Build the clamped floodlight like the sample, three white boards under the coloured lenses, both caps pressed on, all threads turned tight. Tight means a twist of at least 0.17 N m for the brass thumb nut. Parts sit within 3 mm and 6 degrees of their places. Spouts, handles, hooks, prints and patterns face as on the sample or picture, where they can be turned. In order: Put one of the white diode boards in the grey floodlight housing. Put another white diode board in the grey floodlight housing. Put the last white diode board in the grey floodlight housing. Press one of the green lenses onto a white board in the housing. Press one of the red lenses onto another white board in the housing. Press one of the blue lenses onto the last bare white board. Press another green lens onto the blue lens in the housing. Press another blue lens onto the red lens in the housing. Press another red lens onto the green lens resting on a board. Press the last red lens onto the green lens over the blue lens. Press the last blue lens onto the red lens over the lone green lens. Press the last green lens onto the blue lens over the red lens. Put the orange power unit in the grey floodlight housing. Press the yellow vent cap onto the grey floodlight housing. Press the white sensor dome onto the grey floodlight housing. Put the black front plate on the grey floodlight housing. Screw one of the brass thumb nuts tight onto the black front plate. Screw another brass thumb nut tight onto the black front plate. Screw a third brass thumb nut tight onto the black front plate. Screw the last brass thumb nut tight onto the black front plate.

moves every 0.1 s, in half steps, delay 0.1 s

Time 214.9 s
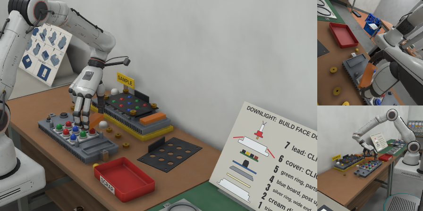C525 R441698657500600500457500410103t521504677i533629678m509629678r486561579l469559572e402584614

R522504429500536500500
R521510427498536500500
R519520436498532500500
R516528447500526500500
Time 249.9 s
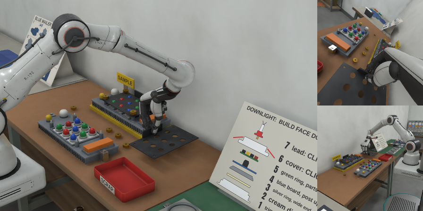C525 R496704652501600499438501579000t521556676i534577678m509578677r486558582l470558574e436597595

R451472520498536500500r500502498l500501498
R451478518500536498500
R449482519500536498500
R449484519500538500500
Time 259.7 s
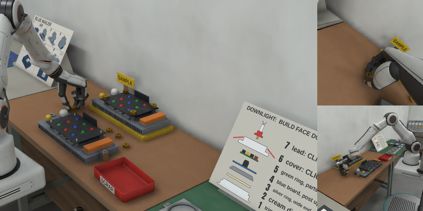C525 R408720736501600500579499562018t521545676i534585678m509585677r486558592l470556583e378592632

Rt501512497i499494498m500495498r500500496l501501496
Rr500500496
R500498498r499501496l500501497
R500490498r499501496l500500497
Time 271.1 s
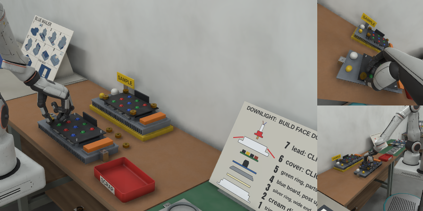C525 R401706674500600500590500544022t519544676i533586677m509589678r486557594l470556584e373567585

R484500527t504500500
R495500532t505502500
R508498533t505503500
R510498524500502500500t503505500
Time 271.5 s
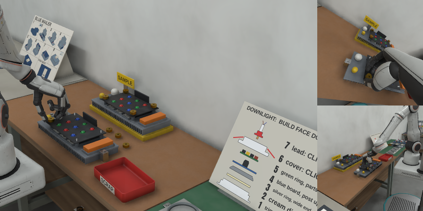C525 R397706680500600500590500544027t521540677i533588678m509589678r486557594l470556584e372568589

R479498505
R448496490t500504499
R468496479t498500499
R506498476t498499500
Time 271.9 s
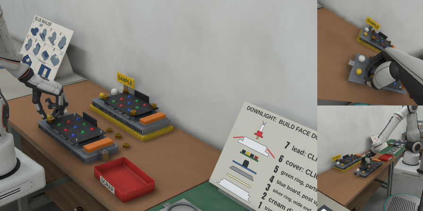C525 R393706682500600500590500543022t524545677i533588678m509589678r486557594l470556584e371568592

R522500472
R516500471m500495499
R510500475t499500500m500494498
R511500477m500494498
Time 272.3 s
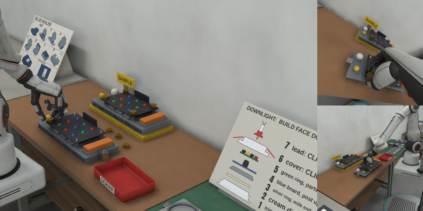C525 R395706678500600500590500543025t522544677i533588678m509593679r486557594l470556584e372567587

R511498477m499494498
R510500475i500499500
R506500466m500500501
R503500460500502500500i499496499m500502501
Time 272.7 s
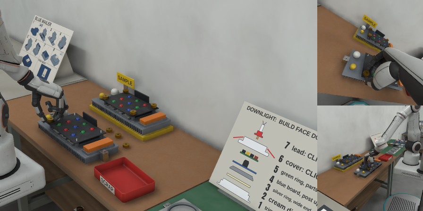C525 R397706674500600500590500543023t521544677i534592679m509586677r486557594l470556584e373567584

R499502469i499493499
Ri499492498m500502500
Ri499494499
Ri499493498
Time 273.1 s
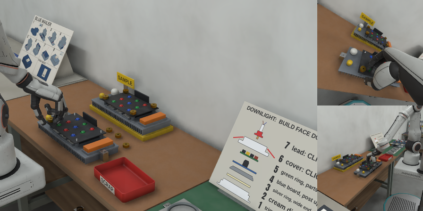C525 R397706668500600501591499542024t521544677i534591679m509588678r486557594l470556584e373566580

hold
hold
R527502518
R546502538
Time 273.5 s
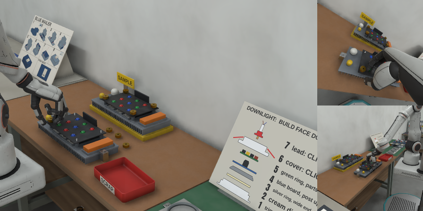C525 R397706668500600501591500542023t521544677i534590678m509589678r486557594l470556584e373566580

R524500531i500499500
R487500514i500503501
R472498513i501504501
R474498521t504499500
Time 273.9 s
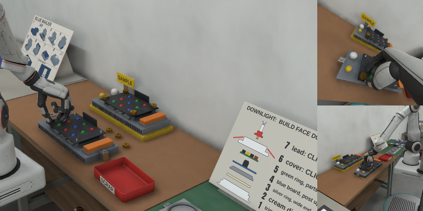C525 R401706674500600500591500543021t518545676i533585677m509589678r486557594l470556584e373567585

R486498526t505500500
R495498530t506502500
R509500529
R512500524500502500500t503505499
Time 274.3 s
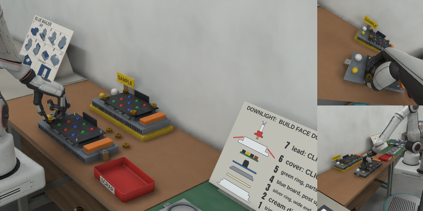C525 R397706680500600500590500543027t521540677i534589678m509589678r486557594l470556584e372568590

R479498507
R446494490t500504499
R468496479t498500500
R510498473t497499500
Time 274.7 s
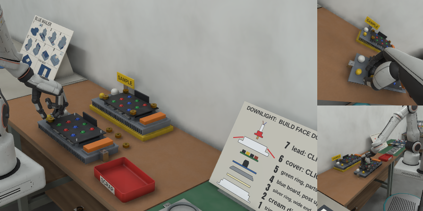C525 R393706682500600500591500542022t524545676i534589678m509589678r486557594l470556584e371568592

R529500458m500496499
R529502441m499495499
R517502442m499494498
R508500457500502500500m500499500
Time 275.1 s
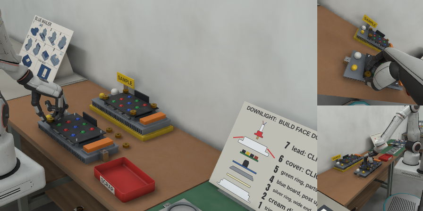C525 R396706674500600500591500542024t521544676i535591678m509590678r486557594l470556584e372567585

R527502491i498494498
R544502526i498493499
R522502530i499498500m500501500
R487500514
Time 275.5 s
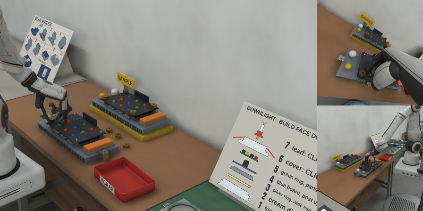C525 R402706673500600500591500542022t521544676i533588678m509588678r486557594l470556584e373567584

R472498513i500501500
R476498520t503499501
R486498528t505500501
R495498530t505502500
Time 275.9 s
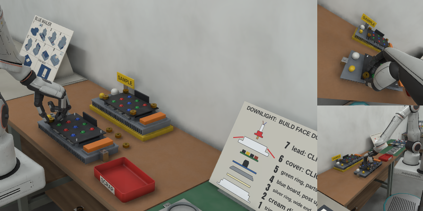C525 R398706676500600500591500541025t518542677i533588678m509589678r486557594l470556584e373567587

R508500531t505505500
R512498524500502500500t502505499
R479498507t501506499
R447496492t500504499
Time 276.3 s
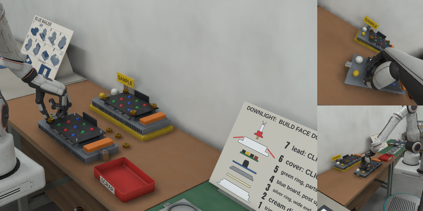C525 R398706683500600500591500541024t524543677i533589678m509589678r486558594l470556584e372569593

R467496481t498500500
R508498475t498498500
R525502469t498498500
R522504470500502502500m499495498
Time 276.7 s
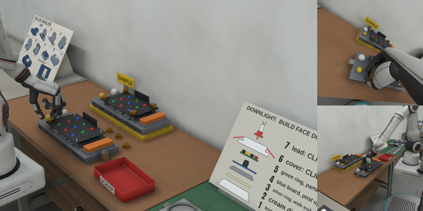C525 R393706680501600500591499541024t523545677i533589678m509593679r486557594l470556584e371568590

R514504480m499494498
hold
Rm500500501
hold
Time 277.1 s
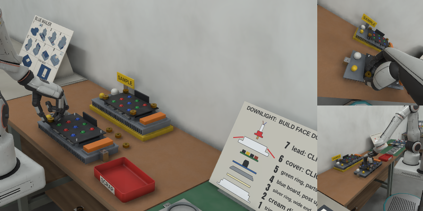C525 R396706677500600501592500540023t522544677i533589678m508588677r486557594l470556584e372568588

hold
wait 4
R502502500500502500500t500505500i500495500m500494499
R502502500500504500500
R500502498500506500500i500495500m500498500
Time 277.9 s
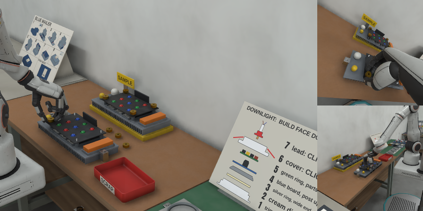C525 R396707677500600500592500540022t522545677i533588678m509588678r486557594l470556584e372568589

R500500498500508500500t500502499i500500499m500499499
R500500498500508500500t501516495i499493497m500492496r500500498l500500499
R500502498500510500500t503530489i498486495m499484493r500500496l500500496
R501500498500516500500t505540483i497481493m499479490r500500496l501500496
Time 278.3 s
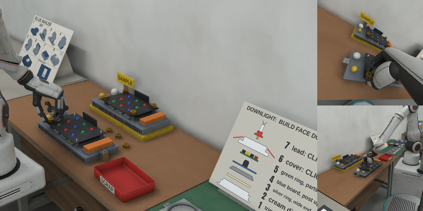C525 R396707677500600500594500535018t521547676i533585678m509587678r486557594l470556584e372568590

R501500498500520500500r500500496l501501496
R501500498500526500500t504535486i497484494m499481491r500500496l501501496
R501500498500534500500t504528490i497488496m499484493r500500496
R501500498499536502500r500501496l500501497
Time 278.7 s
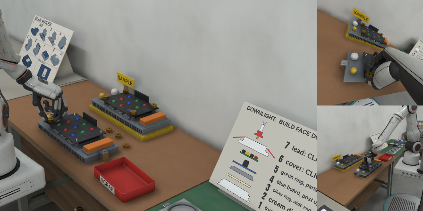C525 R396707677501600500598499520014t520549676i534583677m509586678r486557588l470557579e371569594

R501500498499536502500t507532488i497487495m500482492r500501496l500501497
R501500496500538500500t509536485i497485494m499480491r500501496l500501497
R501500496500536500500t510537484i497484494m499479490r500501496l500501497
R501500496498536500500
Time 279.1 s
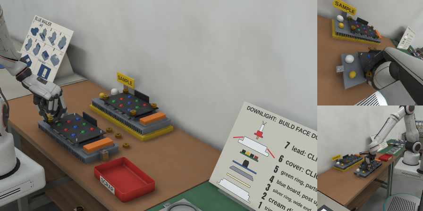C525 R396707677501600500600500492013t517549676i534582677m509586678r486558583l470558575e370571601

R501500496498536500500t511537485r499502498l500501498
R501500496500538500500r499502498
R501500496500538502500
R501500496499538502500t514536485r500502499
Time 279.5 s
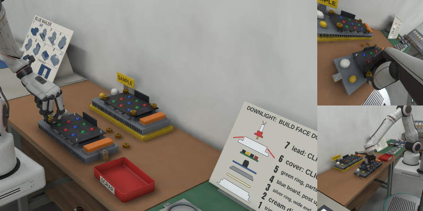C525 R396707677501600500594499466012t516550675i535581677m508586677r486560580l469559572e370574608

R501500496499536502500
R501500494500528500500
R501500494500520500500t516537485i495485494
R501500494500514502500
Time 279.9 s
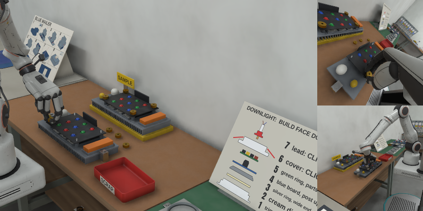C525 R397707678501600500583499444011t515550675i535581677m508586678r486561579l469559572e370577613

R500498498500494500500
Rt517537484
hold
Rt517537484i496483493
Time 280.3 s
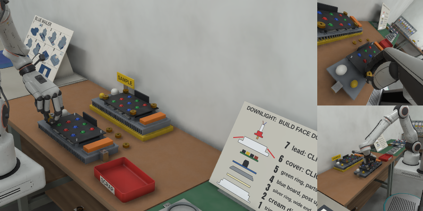C525 R397707678501600500583499444012t517550675i534582677m508586678r486562579l469559572e370577613

hold
Rt509519494i498491497m500489496
Rt499500500i499500500m500499500
R501496496t499499500i500501500m500501500
Rt500499500i500502500m500501500
Rt501499499i500502499m500502499
R500498498t501498500i499503500m500502500
